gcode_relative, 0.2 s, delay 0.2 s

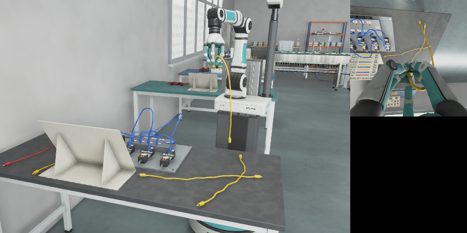R 485 -17 1330, 26 11 -96, 64 72 26, 10, tips 0 -11 145, 11 -4 146, 9 10 146, -9 11 146, -12 -4 146. Base. Camera 1974 471 1499, -87 -41 -29, -43 90 1

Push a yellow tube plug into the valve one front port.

G91 G1 X-1.2 Y-1.1 Z0.4 A0.0 B0.0 C0.0 S0.0
M100 (base) -31.0 -29.0 0.0
